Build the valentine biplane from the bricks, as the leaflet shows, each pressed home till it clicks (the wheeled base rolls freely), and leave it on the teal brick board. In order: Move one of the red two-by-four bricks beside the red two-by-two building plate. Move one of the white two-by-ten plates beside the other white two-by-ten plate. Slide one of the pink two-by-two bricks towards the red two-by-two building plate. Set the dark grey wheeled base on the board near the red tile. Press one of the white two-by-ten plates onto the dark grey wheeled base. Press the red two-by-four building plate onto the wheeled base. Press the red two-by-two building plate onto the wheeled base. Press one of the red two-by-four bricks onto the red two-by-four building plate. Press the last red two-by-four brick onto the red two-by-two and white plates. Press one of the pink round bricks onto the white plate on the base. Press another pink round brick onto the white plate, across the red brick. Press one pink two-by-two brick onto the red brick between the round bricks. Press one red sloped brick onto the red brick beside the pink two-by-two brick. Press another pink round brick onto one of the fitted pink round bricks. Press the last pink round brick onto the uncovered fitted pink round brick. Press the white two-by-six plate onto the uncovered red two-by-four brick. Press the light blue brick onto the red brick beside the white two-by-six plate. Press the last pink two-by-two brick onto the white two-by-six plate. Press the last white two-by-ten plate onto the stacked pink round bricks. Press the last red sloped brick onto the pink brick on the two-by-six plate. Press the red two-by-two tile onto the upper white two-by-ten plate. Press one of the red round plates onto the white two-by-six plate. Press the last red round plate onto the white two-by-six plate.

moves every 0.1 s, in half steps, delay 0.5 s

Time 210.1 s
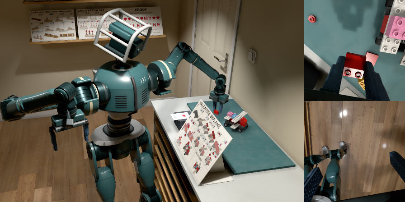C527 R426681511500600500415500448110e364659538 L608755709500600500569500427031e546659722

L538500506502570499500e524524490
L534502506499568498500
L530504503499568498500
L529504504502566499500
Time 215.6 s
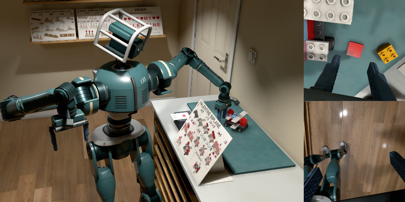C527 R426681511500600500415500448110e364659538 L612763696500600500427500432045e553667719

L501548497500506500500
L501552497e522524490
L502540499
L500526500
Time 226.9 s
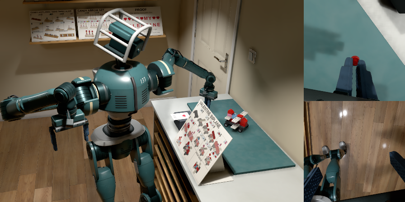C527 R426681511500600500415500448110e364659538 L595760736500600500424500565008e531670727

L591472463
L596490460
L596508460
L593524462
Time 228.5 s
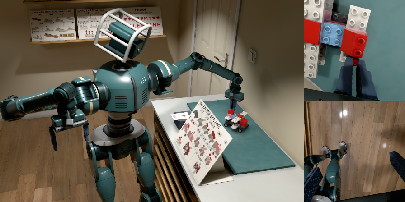C527 R426681511500600500415500448110e364659538 L633758720500600500424500565008e566671712

L496504491
L497504495
L498504496
L499506498
L500506500
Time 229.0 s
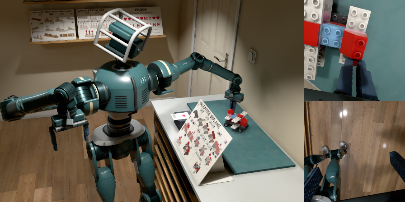C527 R426681511500600500415500448110e364659538 L633759719500600500424500566008e566671712

hold
L500502500
hold
hold
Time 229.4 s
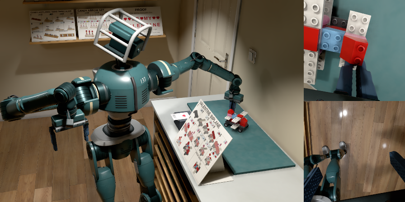C527 R426681511500600500415500448110e364659538 L632760718500600500424500565008e565671712

L500508500
L500514500
L500516500
hold
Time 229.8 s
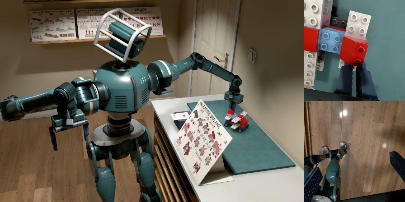C527 R426681511500600500415500448110e364659538 L632760718500600500424500565008e566671712

L500512500
L498510501
L498508501
hold
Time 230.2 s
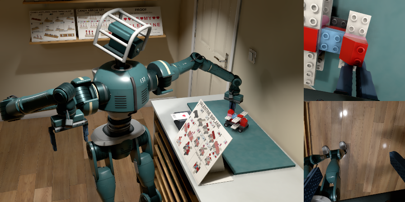C527 R425681511500600500415500448110e364659538 L632760718501600500424501565008e566672712

hold
L500500500
L500494500
L502492499
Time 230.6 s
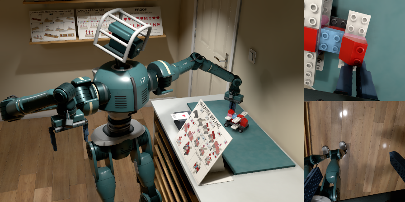C527 R425681511500600500415500448110e364659538 L632760718501600500424501565008e566672712

hold
L499496498
L500498500
L500500500
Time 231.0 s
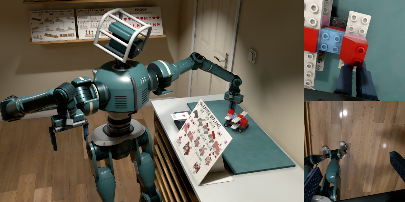C527 R426681511500600500415500448110e364659538 L632760718500600500424500565008e566671712

hold
hold
hold
L500502500
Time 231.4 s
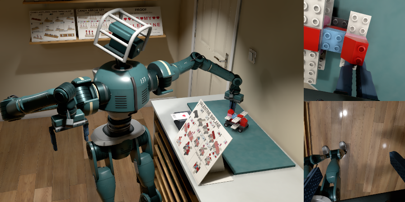C527 R426681511500600500415500448110e364659538 L633759718500600500424500565008e565671712

L498504501
L498506501
L500506500
L500506500
L500504500
hold
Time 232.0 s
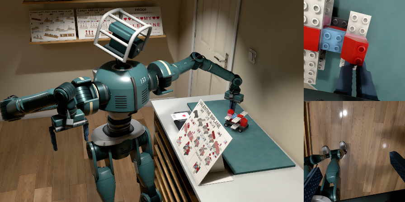C527 R426681511500600500415500448110e364659538 L633759718500600500424500565008e565671712

L500502500
hold
hold
L500508500
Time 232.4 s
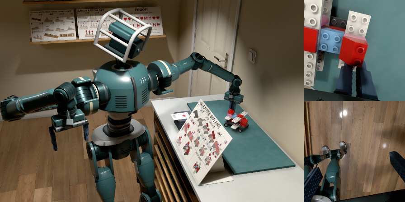C527 R426681511500600500415500448110e364659538 L632761718500600500424500565008e566671712

L500514500
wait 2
L502506499
L500502500
hold
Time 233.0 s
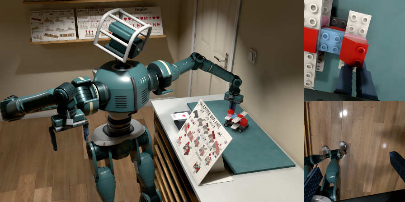C527 R426681511500600500415500448110e364659538 L632761718500600500424500565008e566672711

hold
hold
hold
hold
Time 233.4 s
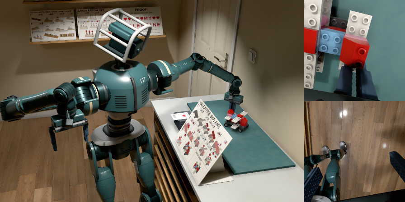C527 R425681511500600500415500448110e364659538 L632761718500600500424500565008e566672711

hold
hold
L500502500500500500510
L500502500500500500509
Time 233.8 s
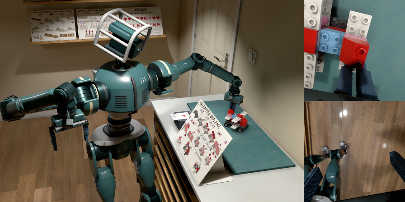C527 R425681511500600500415500448110e364659538 L632761718500600500424500565008e566672711

hold
hold
L500494500500500500515
L501476502
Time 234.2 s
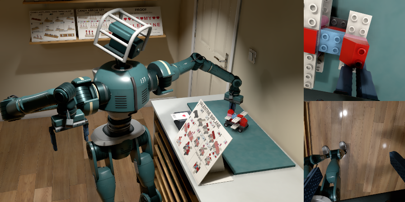C527 R426681511500600500415500448110e364659538 L632761718500600500424500565008e566672711

L501452502
L497426493500498500500
L490420478500492500500
L476448450500474500500
L465486424500456500500
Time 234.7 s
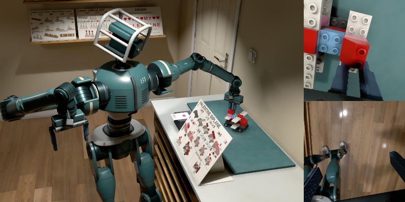C527 R426681511500600500415500448110e364659538 L632761718500600500424500565019e566672711

L459514411498442501500
L457528412499436503500
L456536414499432503500
L457538412500432500500
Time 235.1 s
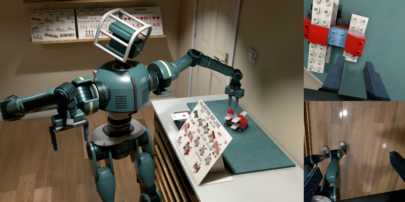C527 R426681511500600500415500448110e364659538 L632748716500600500423500564032e561666715

L458536414500432500500
L458536414498430501500
L459538415498430501500
L461542419498436501500e532514478
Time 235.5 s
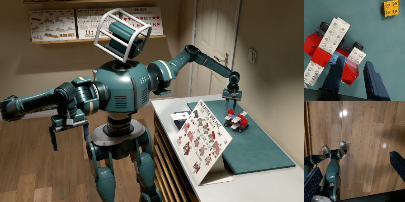C527 R426681511500600500415500448110e364659538 L624748699500600500405500530032e558661716

L469546431500450500500e533524477
L477550447500464500500e534522475
L486546471498480501500
L493538490
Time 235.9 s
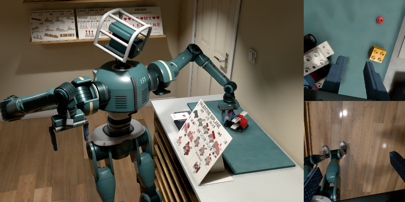C527 R426681511500600500415500448110e364659538 L615756681501600500402501481032e562659713

L500520500500500500500
hold
L500500500
hold
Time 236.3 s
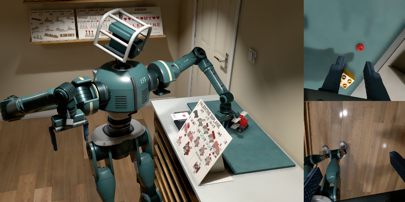C527 R426681511500600500415500448110e364659538 L608766666501600500416501446032e569663708

L500502500
L501512497
L501522497
L501526497
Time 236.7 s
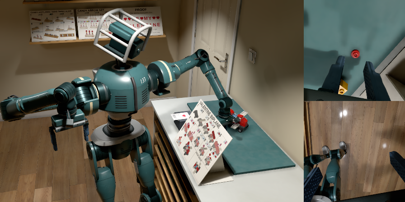C527 R426681511500600500415500448110e364659538 L607771665500600500417500444032e572664706

L500524500
L500516500
L500508500
L500504500
hold
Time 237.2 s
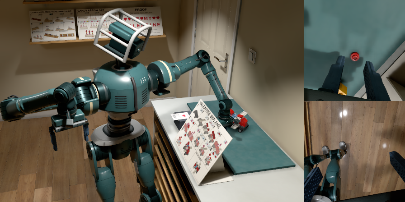C527 R426681511500600500415500448110e364659538 L607774664500600500417500444032e573665705

hold
L500500500500500500468
hold
hold
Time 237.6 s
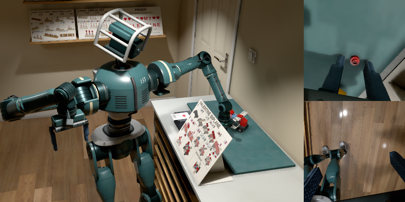C527 R426681511500600500415500448110e364659538 L607777664500600500417500444032e575666703

hold
hold
hold
hold
hold
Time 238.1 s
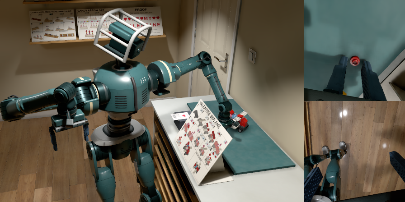C527 R426681511500600500415500448110e364659538 L607778664500600500417500444020e575666703

L502482504
L502466508500496500500
L504462518500488500500
L509468529500476500500
L516472537500462500500
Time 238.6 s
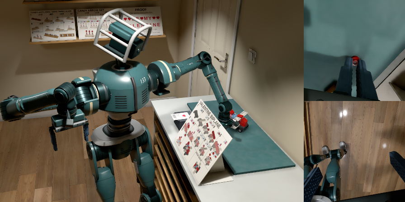C527 R426681511500600500415500448110e364659538 L607778664500600500417500444008e575666703

L516474543501448502500
L515478544501440502500e475492521
L516478548500434500500
L518478547500434500500
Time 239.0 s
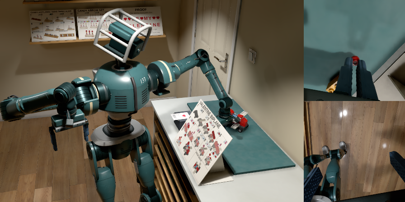C527 R426681511500600500415500448110e364659538 L608771667500600500421500439008e572664706

L518480547500434500500
L515480546500434500500
L516480548500434500500
L516480548500436500500
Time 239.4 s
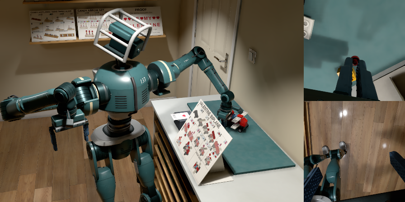C527 R426681511500600500415500448110e364659538 L611766676500600500450500414008e567661710

L516480548500436500500
L517480545500436500500
L518482547500434500500e490500507
L517486545500438500500
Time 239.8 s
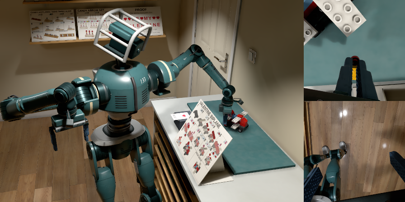C527 R426681511500600500415500448110e364659538 L615761686500600500496500400008e563659712

L514490542500444500500
L512496539500458500500
L511502532500472500500
L509516518500484500500
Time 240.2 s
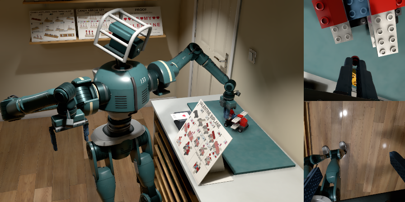C527 R426681511500600500415500448110e364659538 L618757696500600500543500410008e561657714

L503524505
L502518499
hold
L500500500
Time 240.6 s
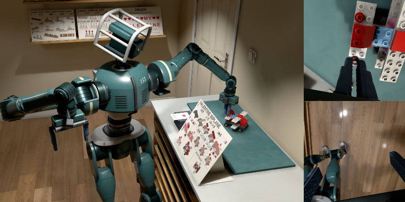C527 R426681511500600500415500448110e364659538 L621755704500600500573500431008e560658714

hold
L501500502
L504502505
L506502508
